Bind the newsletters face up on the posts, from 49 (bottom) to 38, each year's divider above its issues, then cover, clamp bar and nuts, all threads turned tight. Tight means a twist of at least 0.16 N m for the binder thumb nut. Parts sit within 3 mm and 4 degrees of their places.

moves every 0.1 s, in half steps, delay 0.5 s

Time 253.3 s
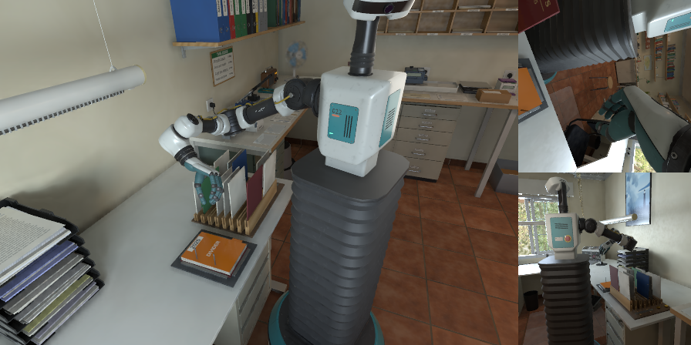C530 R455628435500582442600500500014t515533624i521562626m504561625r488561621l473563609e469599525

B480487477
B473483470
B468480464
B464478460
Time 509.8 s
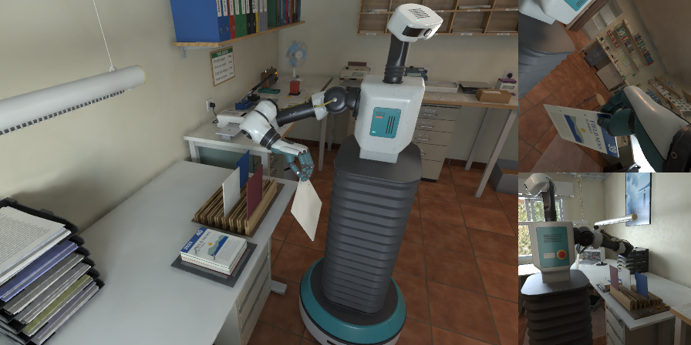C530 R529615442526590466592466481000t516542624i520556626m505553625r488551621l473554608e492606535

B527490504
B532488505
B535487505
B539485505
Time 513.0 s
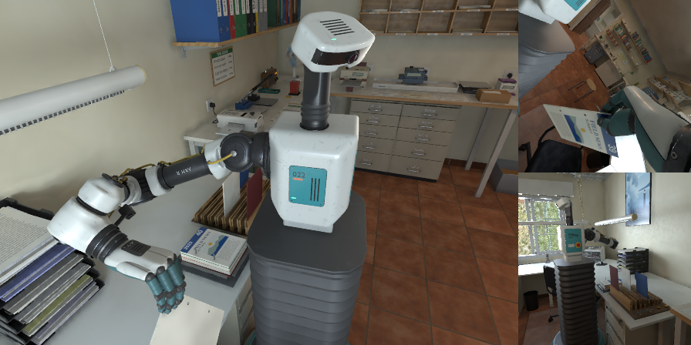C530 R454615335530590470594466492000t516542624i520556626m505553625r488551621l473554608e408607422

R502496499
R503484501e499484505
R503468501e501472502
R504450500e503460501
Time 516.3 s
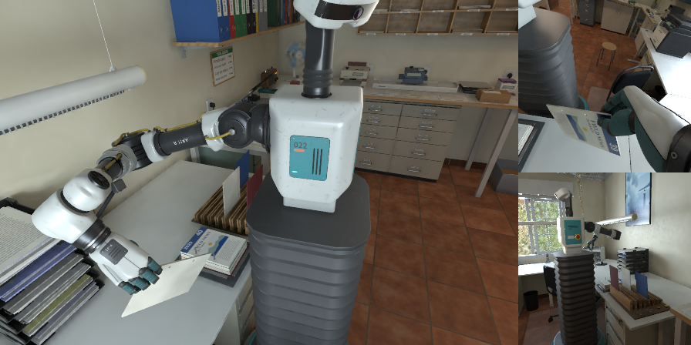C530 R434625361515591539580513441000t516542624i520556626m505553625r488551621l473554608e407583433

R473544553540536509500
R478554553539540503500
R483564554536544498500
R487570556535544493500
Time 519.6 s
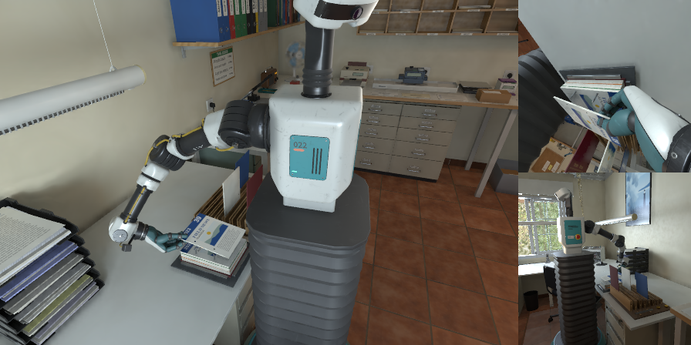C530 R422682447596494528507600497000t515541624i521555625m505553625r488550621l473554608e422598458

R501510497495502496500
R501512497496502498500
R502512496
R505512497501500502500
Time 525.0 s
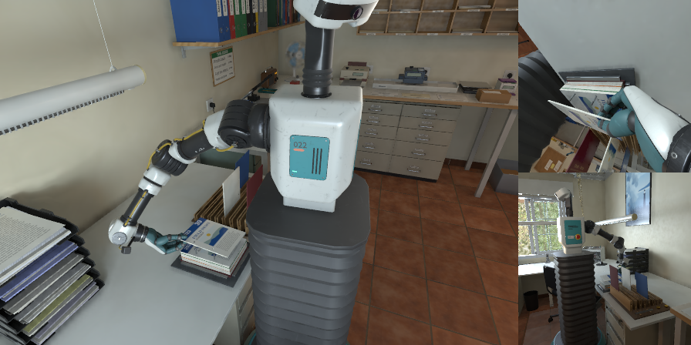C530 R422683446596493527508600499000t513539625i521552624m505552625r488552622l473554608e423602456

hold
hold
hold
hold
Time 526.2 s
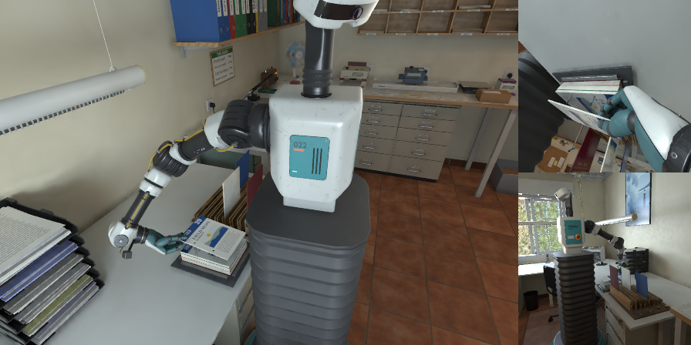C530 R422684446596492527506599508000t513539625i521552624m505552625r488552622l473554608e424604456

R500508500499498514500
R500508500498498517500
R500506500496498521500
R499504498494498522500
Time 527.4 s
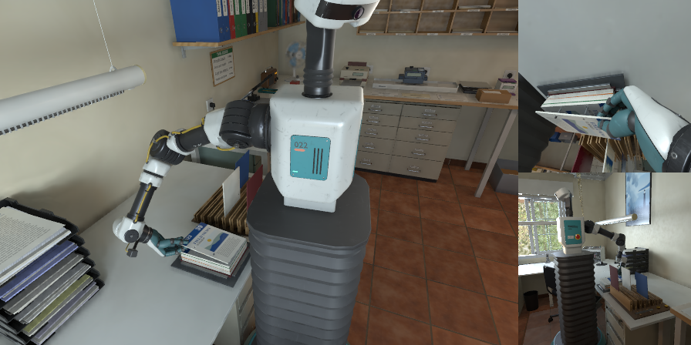C530 R421690446594515529482598504000t513538625i522550624m505552625r488554623l473554608e421593460

hold
hold
hold
R503498498499500503500t500519493i498492496m500496498r501495498
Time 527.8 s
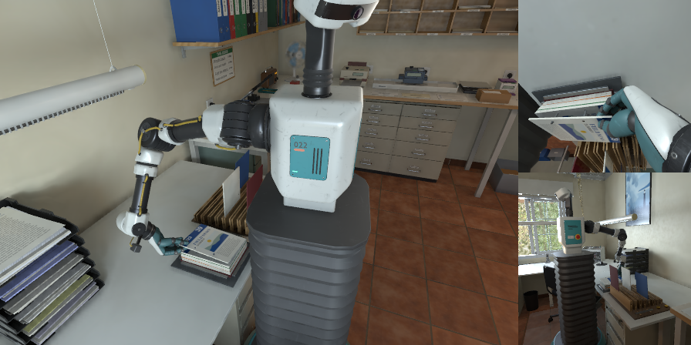C530 R421691446591528529471596499000t512538625i523550624m505552625r487555623l473554608e415582459

R502498499t501500500i500499500m500499500r500499500
R494498501t500498500i500502500m500502500r500502500l500502500
R487500505t500497500i501504500m500505500r500504500l500505500
R476500510t501496499i501508500m500509500r500507499l499507501
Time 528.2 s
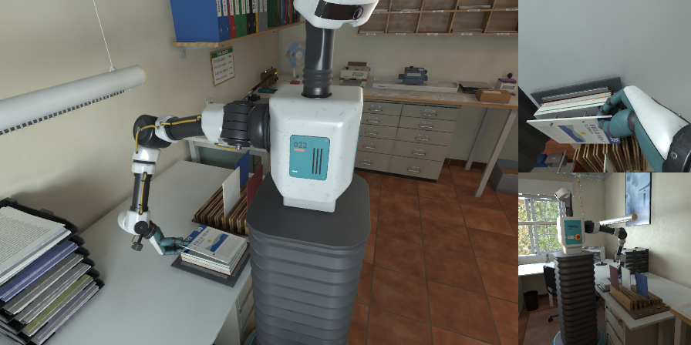C530 R421691446591531529469595498000t512538624i523550624m505553625r487555623l473554608e414579457

R468498512t502497499i499508501m500510500r500506499l499506501
R462490511499498498500m500509500r500503499
R463482503496496498500t502500500i498504501m500503500l500502501
R469474479489488497500i499502501m500499500r500499500
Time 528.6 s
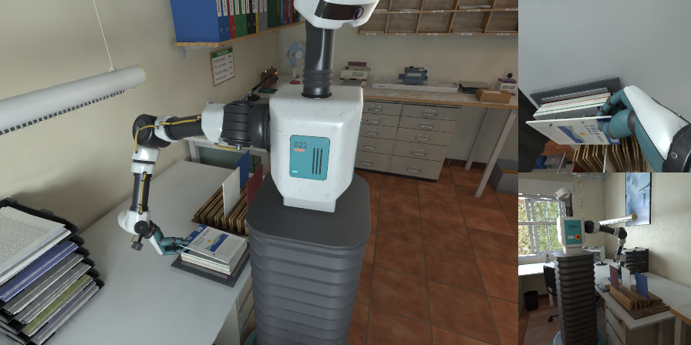C530 R421691446590532529468595498002t512535625i523551624m505553625r487556623l473555608e414579457

R479468449479480496500l500501500
R491466415469468495500
R501464392461458493500
R507462378455452491500
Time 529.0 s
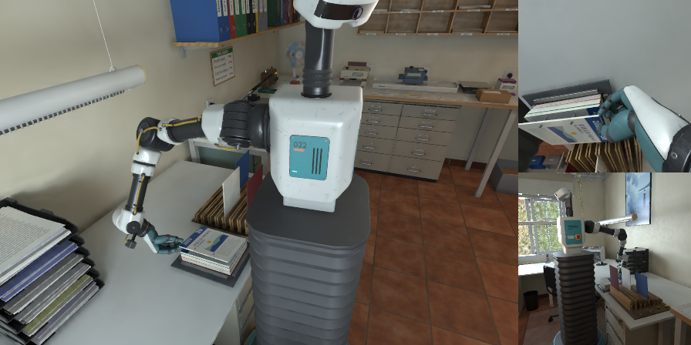C530 R414691449590531529468595497015t514532624i522559625m505563625r487563622l472562609e415582458

R506458373452448493500
R507452378452448493500
R509448381451446496500
R509442386452446498500
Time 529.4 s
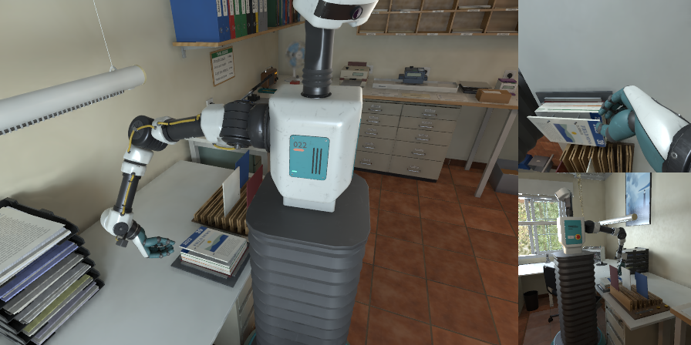C530 R410686438586534538473594478014t515532624i521561625m505562625r487562622l472563609e412579453

R509440390454446501500
R508434395454446501500
R509432402455446503500
R509428409456446505500
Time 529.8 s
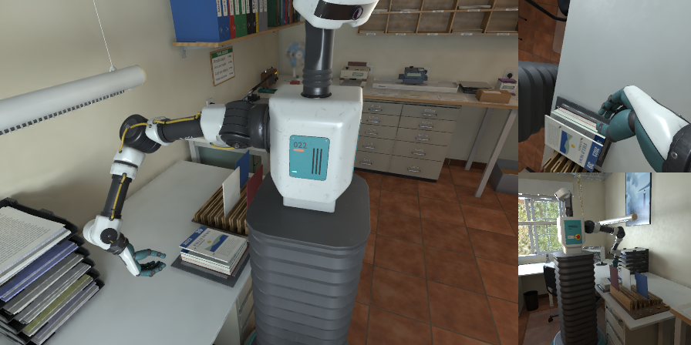C530 R410679415571545554492582443014t515532624i521561625m505561625r487562622l472563609e409577447

R510428415456446505500
R507434426456446505500
R504442435455446503500
R500452444456446500500
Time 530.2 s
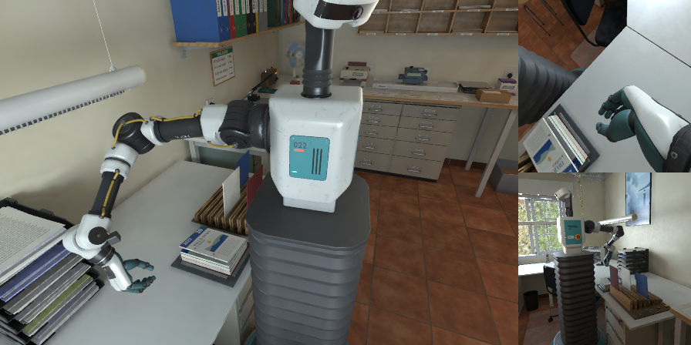C530 R410668393548564560518560422014t515532624i521561625m505561625r487562622l472563609e407574442

R499460452455446499500
R498466457454446497500
R498468457454444497500
R499468454452444498500
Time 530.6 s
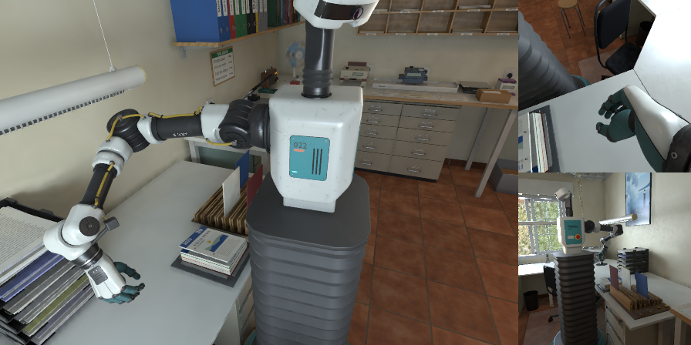C530 R410656377524582551546537419014t515532624i521561625m505561625r487562622l472563609e406571439

R500468453452446501500
R500464453452448501500
R503464454453448502500
R505462453451448503500
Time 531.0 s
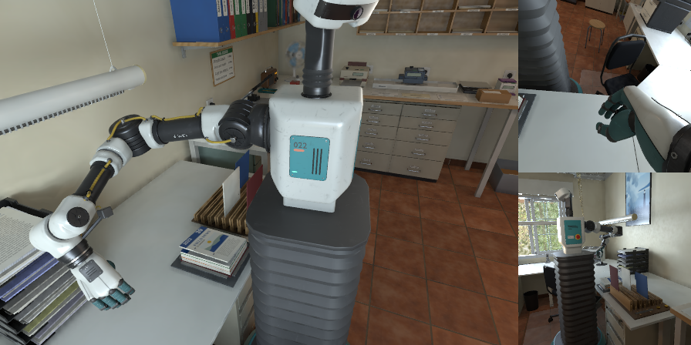C530 R409649367509595530574513434014t515532624i521561625m505561625r487562622l472563609e406574438

R508460451449448504500
R508458451448450503500
R509456453449452504500
R511458456452456505500
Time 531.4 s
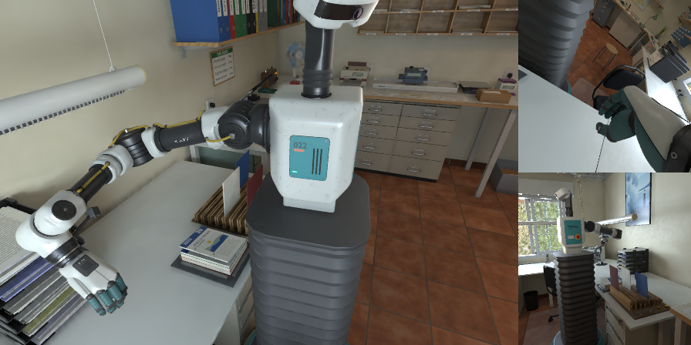C530 R408643356504600500593497464014t515532624i521561625m505561625r487562622l472563609e407582436

R511462463459464506500
R510472473470474504500
R506480483480482502500
R506488490491490501500
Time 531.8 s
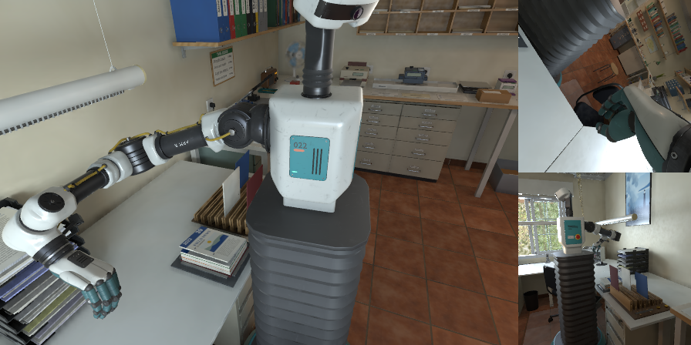C530 R409635345507594467600493500014t515532624i521561625m505561625r487562622l472563609e408587432

hold
hold
hold
hold
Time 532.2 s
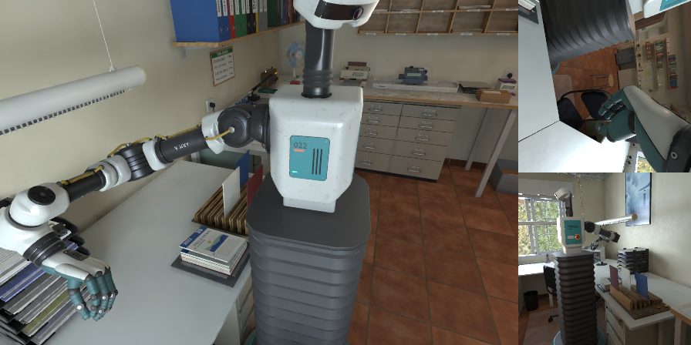C530 R411628338514583447597499524014t515532624i521561625m505561625r487562622l472563609e408590429

hold
R502498503
R502500503
hold
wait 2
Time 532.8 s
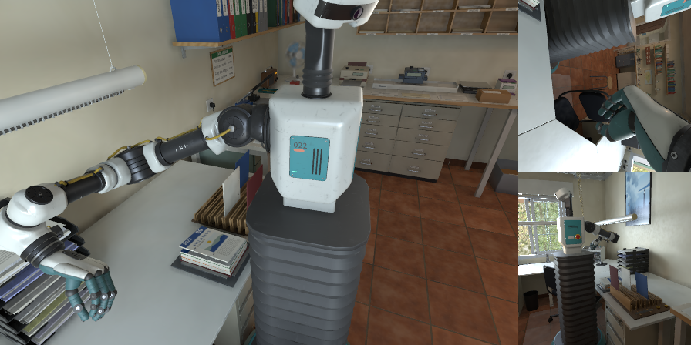C530 R411627337515582445596500527014t515532624i521561625m505561625r487562622l472563609e409592427

R505504509503498501500
R510512522507496500500
R515524542514492501500
R519534561521488499500
R526544580527482498500
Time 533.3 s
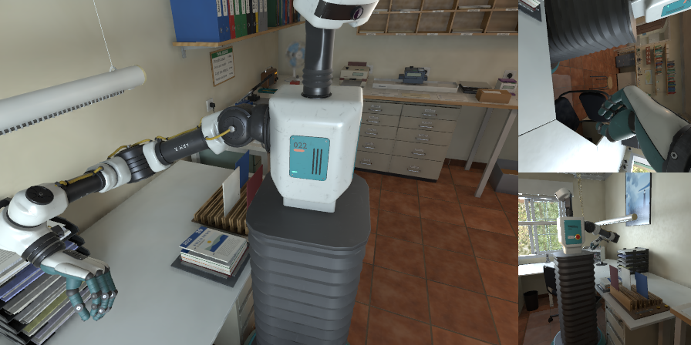C530 R411628338515582445596500527014t515532624i521561625m505561625r487562622l472563609e409591428

R530548594531480498500
R531548600532478500500
R531550600532478500500
R531552600531480498500
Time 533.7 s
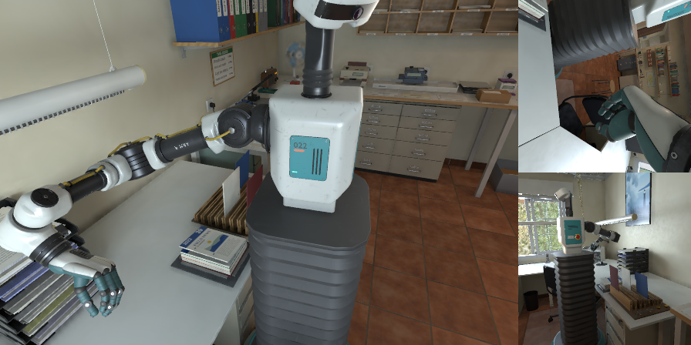C530 R413632343517585451595498530014t515532624i521561625m505561625r487562622l472563609e408590430

R530552598530482496500
R528544590527484495500
R526536580522484494500
R520522558516488495500
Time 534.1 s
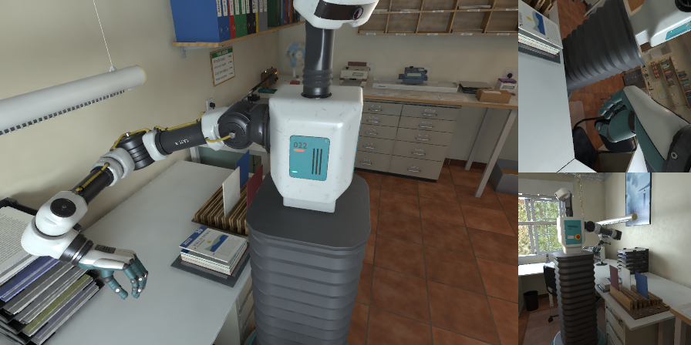C530 R418642362523593472590490542014t515532624i521561625m505561625r487562622l472563609e408584436

R513512539511492498500
R507504519
hold
hold
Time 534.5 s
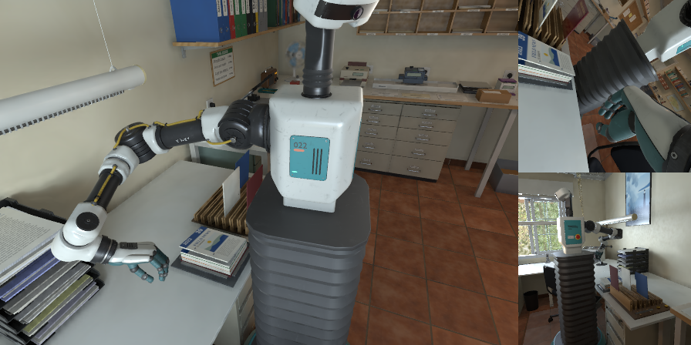C530 R424652381528596493584479549014t515532624i521561625m505561625r487562622l472563609e408581440

hold
hold
B499500500
B492502500
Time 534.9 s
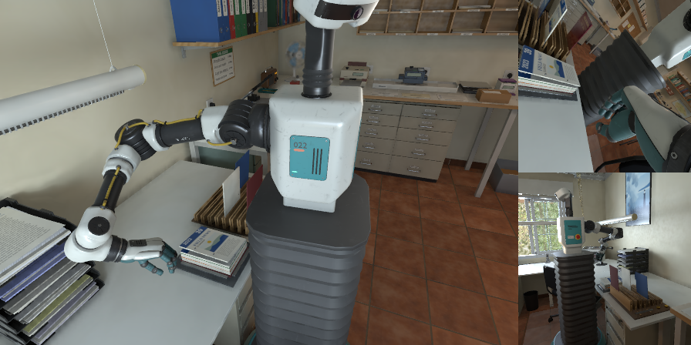C530 R426655389529596500582475552014t515532624i521561625m505561625r487562622l472563609e407579441

B481505500
R506494506500500500500 B474506500
B479505500
R504494507
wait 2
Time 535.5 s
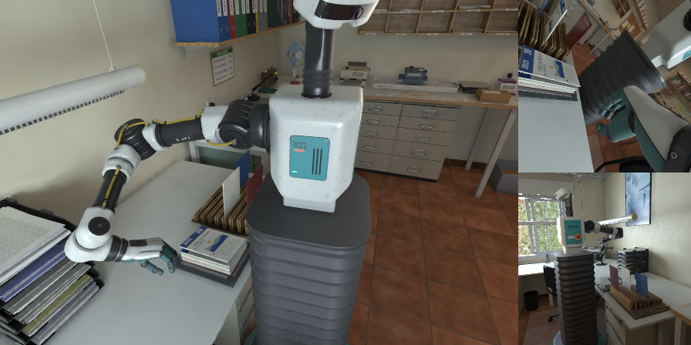C530 R426655389530596500582475552014t515532624i521561625m505561625r487562622l472563609e408579442

hold
hold
hold
hold
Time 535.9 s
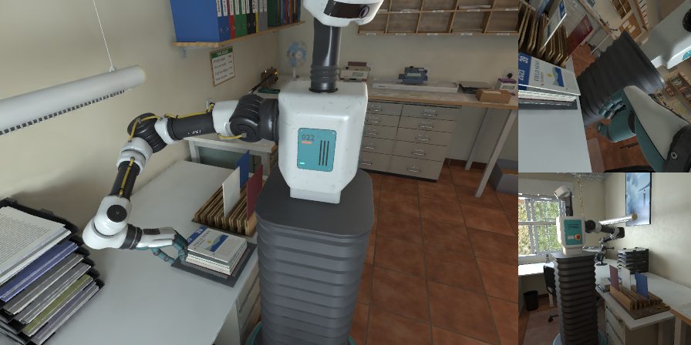C530 R432654399529596499582475552014t515532624i521561625m505561625r487562622l472563609e412579449

hold
hold
hold
hold
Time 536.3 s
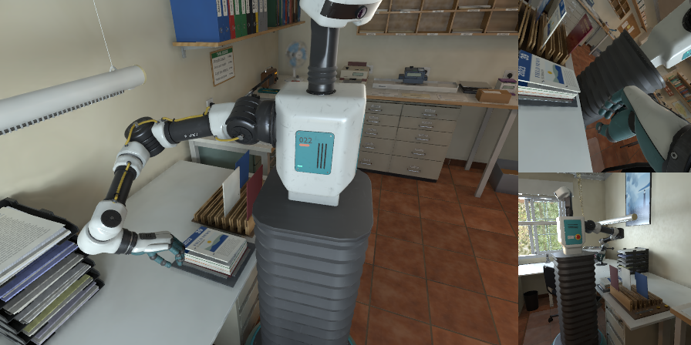C530 R430655396530595500582474552014t515532624i521561625m505561625r487562622l472563609e412579449

R506504510503498501500
R510514524506496499500
R517528548511494498500
R522540566514492496500
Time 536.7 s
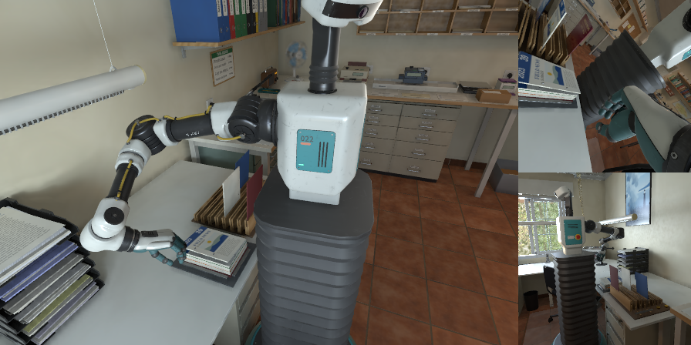C530 R431655397530596500582475552014t515532624i521561625m505561625r487562622l472563609e412579449

R528548588517490497500
R531552600518488494500
R532552606519490496500
R534550605516490495500
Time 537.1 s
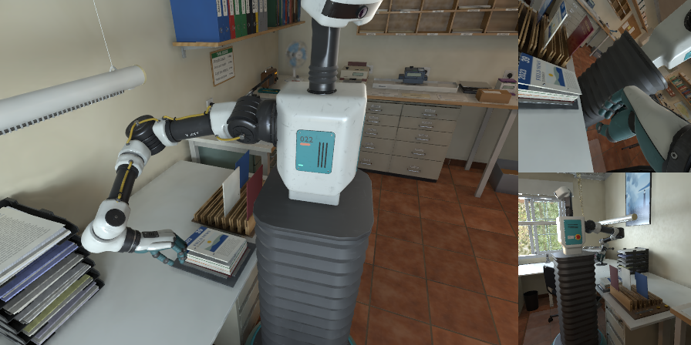C530 R431656399530595502581474552014t515532624i521561625m505561625r487562622l472563609e412579449

R531546600512492497500
R528546595508494498500
R524544584506496499500
R519542568
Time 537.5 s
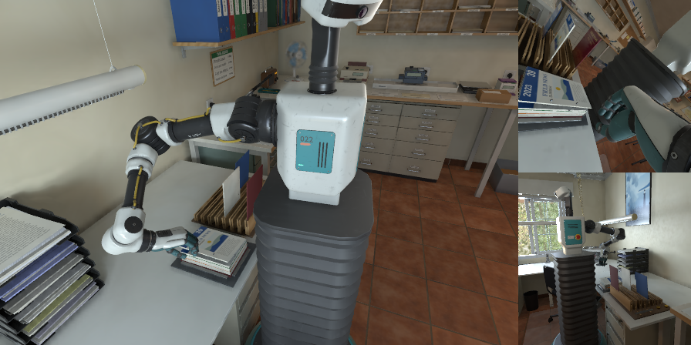C530 R436666415532594514577466554014t515532624i521561625m505561625r487562622l472563609e414582454

R513538546503498501500
R511534526
R508528509
R505522501
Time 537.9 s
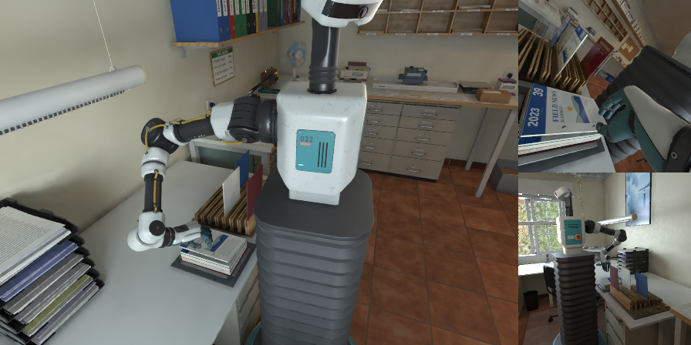C530 R442676436534591523573459555014t515532624i521561625m505561625r487562622l472563609e418585461

R505516497
R508508493
R509502495
R509500495
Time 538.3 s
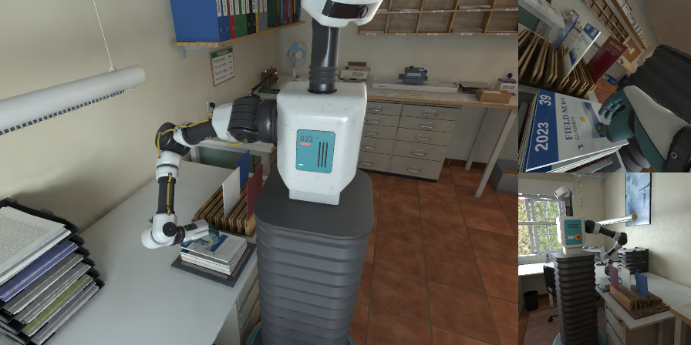C530 R445684446534591525572458555014t515532624i521561625m505561625r487562622l472563609e425593469

R502498496
R499498498
R492496502
R489496502
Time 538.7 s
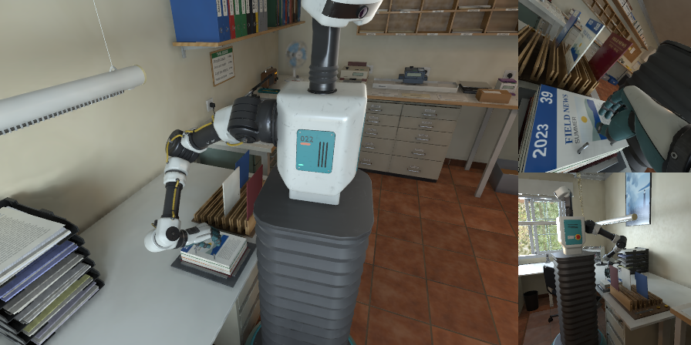C530 R446688446534591525572458555014t515532624i521561625m505561625r487562622l472563609e431600471

R488496503
R489498502
hold
R502496499
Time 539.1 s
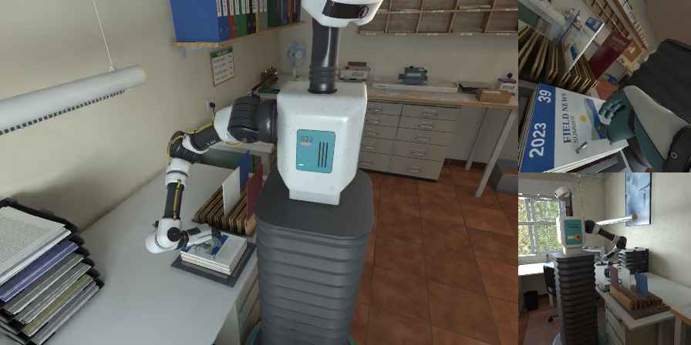C530 R447689446533591525572458555014t515532624i521561625m505561625r487562622l472563609e431601471

R507494496
R509492495
R509488495
R507486496
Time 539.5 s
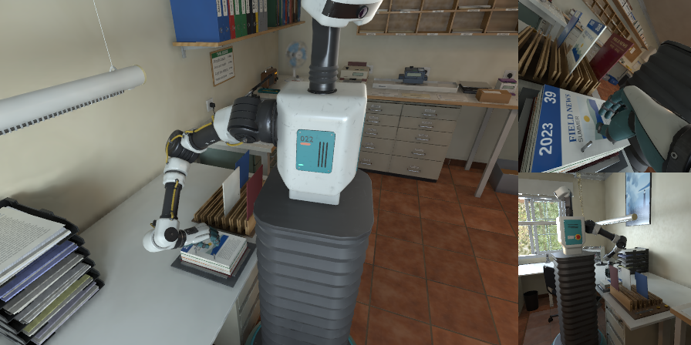C530 R444688447533591525572458555014t515532624i521561625m505561625r487562622l472563609e430599471

R505486497
R503488498
hold
hold
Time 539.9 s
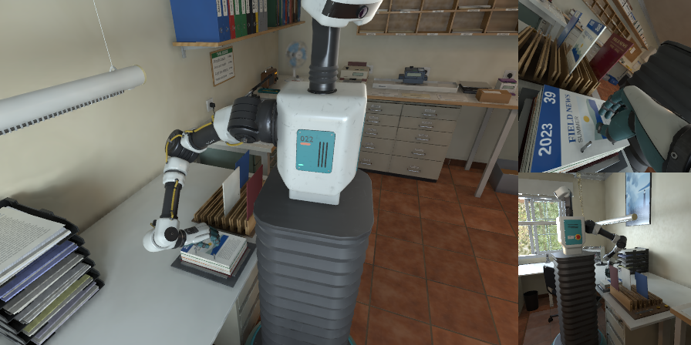C530 R445688447533591525572458555014t515532624i521561625m505561625r487562622l472563609e430599471

hold
R501490497
R499482498
R497472495
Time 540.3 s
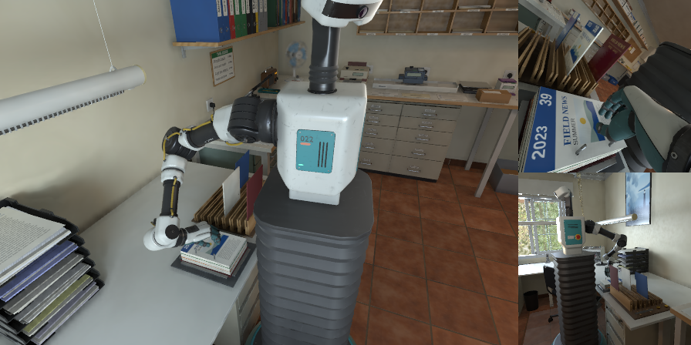C530 R446686447533591525572458555014t515532624i521561625m505561625r487562622l472563609e428596470

R495466487
R491460466497502502500
R486458441494504501500
R479456413490506503500
